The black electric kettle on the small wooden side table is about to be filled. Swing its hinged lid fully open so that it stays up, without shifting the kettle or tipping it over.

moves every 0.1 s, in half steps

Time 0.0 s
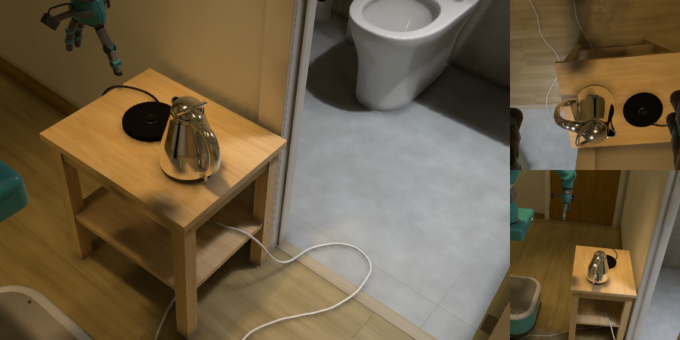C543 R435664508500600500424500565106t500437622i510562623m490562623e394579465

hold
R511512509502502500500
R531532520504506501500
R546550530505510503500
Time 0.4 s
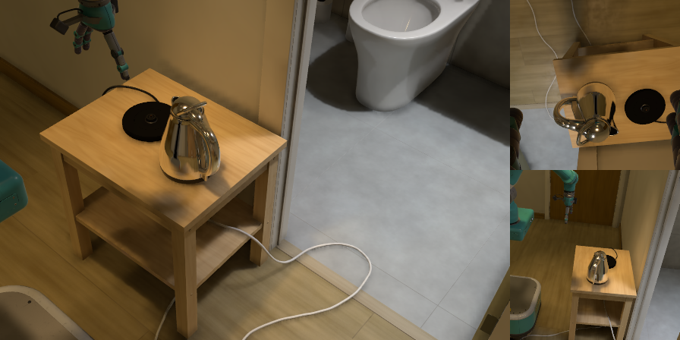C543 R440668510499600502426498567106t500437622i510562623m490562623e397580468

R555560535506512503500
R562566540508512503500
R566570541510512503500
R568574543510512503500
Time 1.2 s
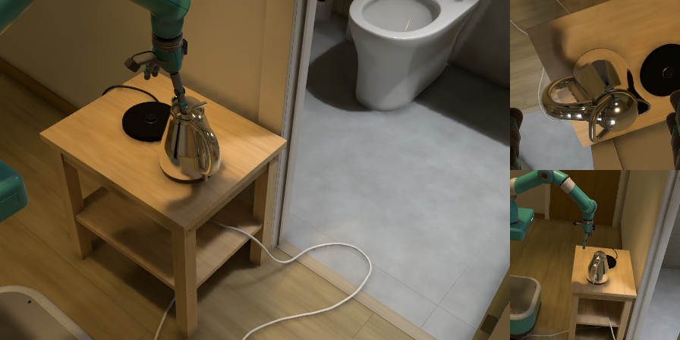C543 R467698528494599513440486579106t500437622i510562623m490562623e424607485

R551554533508510501500
R533536524506506501500
R515516510
hold
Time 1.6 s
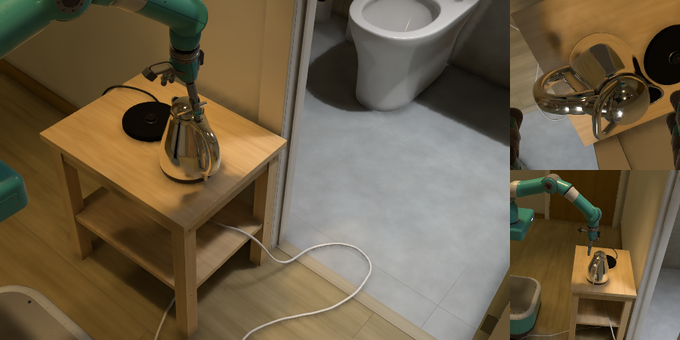C543 R473704532493598516443483580106t500437622i510562623m490562623e430619487

hold
R505502503
R528522512502500498500
R551542519503498495500
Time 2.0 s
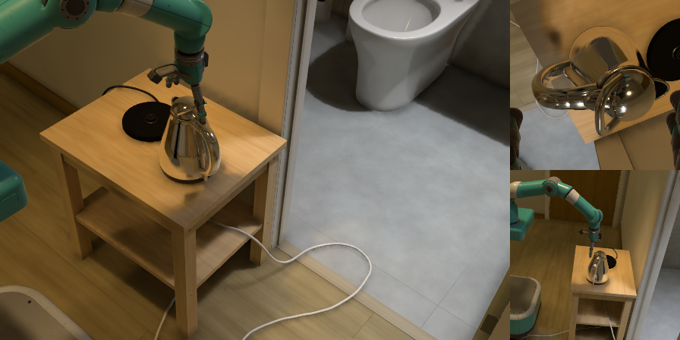C543 R477708534494598517443483580106t500437622i510562623m490562623e432623488

R561552502503498495500
R559548476503498494500
R552530455503500495500
R545516447
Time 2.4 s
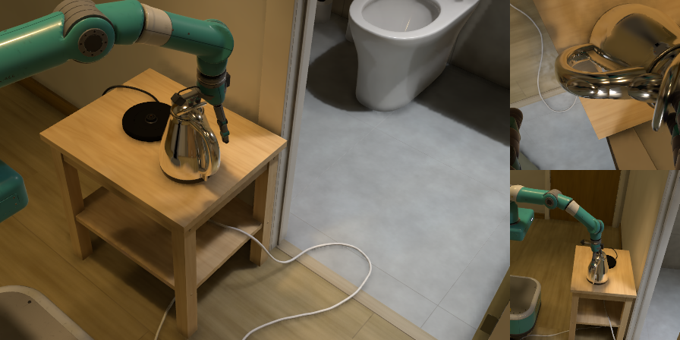C543 R489716528496598519442482579106t500437622i510564623m490563623e438637486

R533510457
R522512469
R515514478
R512516484
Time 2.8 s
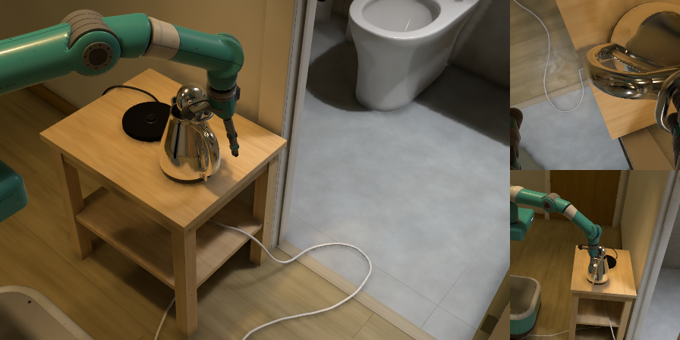C543 R494719521497598519442482579106t500437622i510564623m490563623e441640481

R511514488i500498501
R507512493i500499501
Ri500499500
hold
R500500500
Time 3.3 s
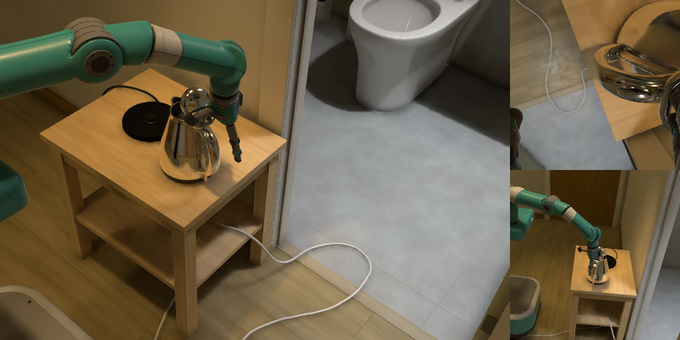C543 R495721520497598519442483579106t500436622i510562623m490563623e442643480

hold
R500496498
R501478490
R501456480
R497436466
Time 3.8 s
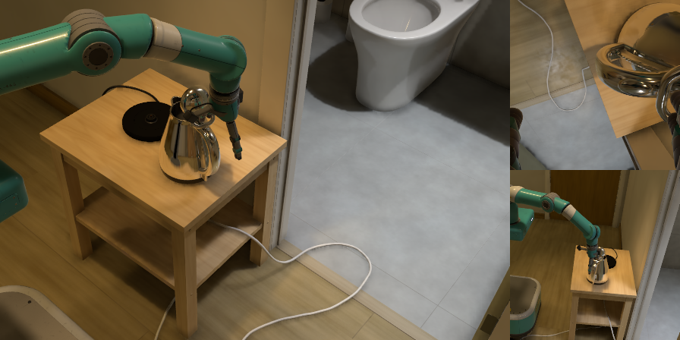C543 R495716518497598519442483579106t500436622i510562623m490563623e441637479

R492422455
R485418448
R483424450
R488454469
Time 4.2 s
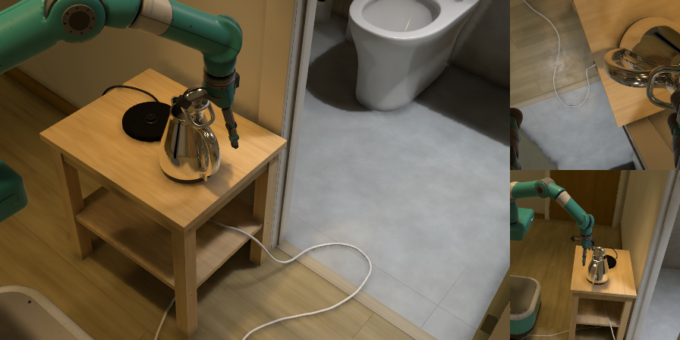C543 R492699507498598520442483579106t500436622i510562623m490563623e438618473

R494484489
hold
hold
hold
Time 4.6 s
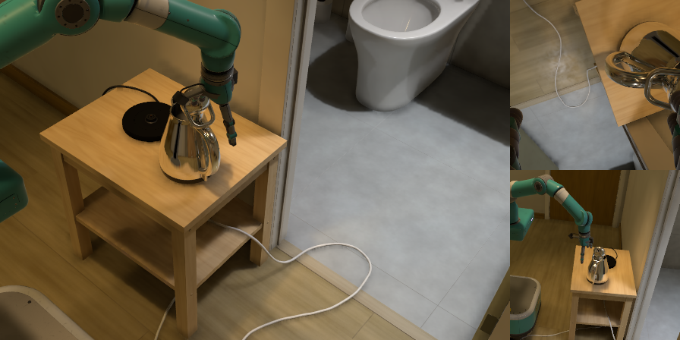C543 R492697506497598519442483579106t500436622i510562623m490563623e437616472

hold
hold
hold
hold
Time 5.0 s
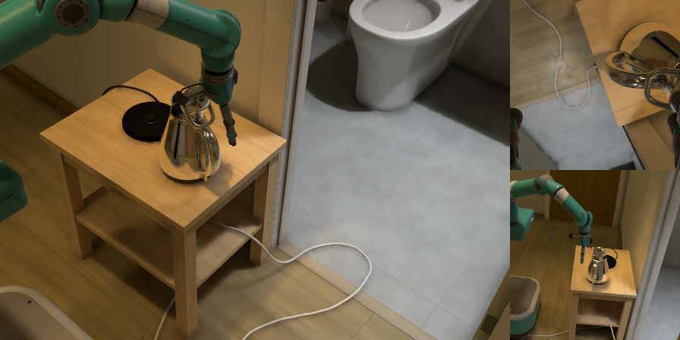C543 R492697506497598519442483579106t500436622i510562623m490563623e437616472

hold
hold
hold
hold
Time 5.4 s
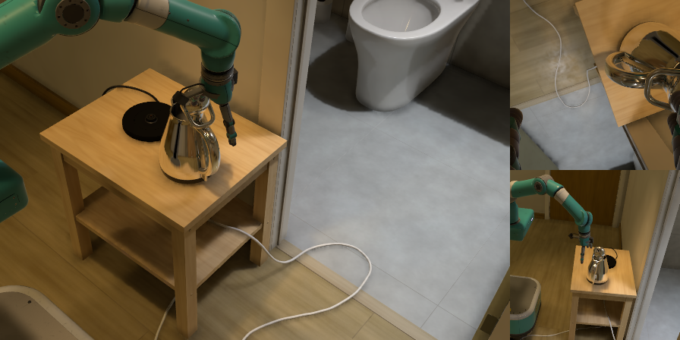C543 R492697506497598519442483579106t500436622i510562623m490563623e437616472

done
